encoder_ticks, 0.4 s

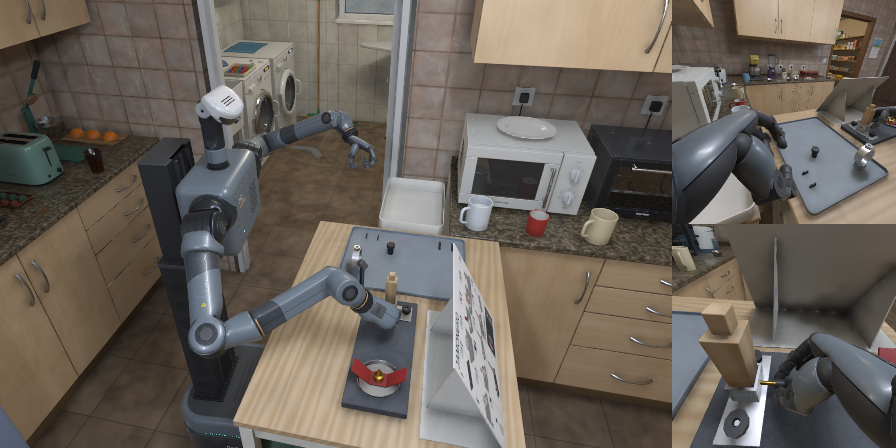R joints 12 57 -16 119 46 -65 72, 585 -254 54, 8 51 -86, 92 -36 -13, 1, tips 16 33 123, 24 56 125, 6 45 63, -14 43 56. L joints -17 69 38 124 112 -65 20, 464 324 222, -1 -66 -75, -98 17 -13, 12, tips 17 -26 108, 26 -66 109, 6 -44 74, -13 -40 66. Torso joints 658. Base. Camera 551 -1178 1005, -10 82 -56, 99 12 0
2185,2697,1869,3401,2573,1306,2868,1,16,33,123,24,56,125,6,45,63,-14,43,56,1853,2838,2475,3458,3318,1312,2280,12,17,-26,108,26,-66,109,6,-44,74,-13,-40,66,658,0,0,2048

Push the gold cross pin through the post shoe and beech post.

2195,2688,1856,3405,2559,1299,2880,0,19,41,121,23,48,122,6,45,63,-13,42,57,1853,2838,2475,3458,3318,1313,2280,12,17,-26,108,25,-66,109,6,-44,75,-13,-40,66,658,0,0,2048
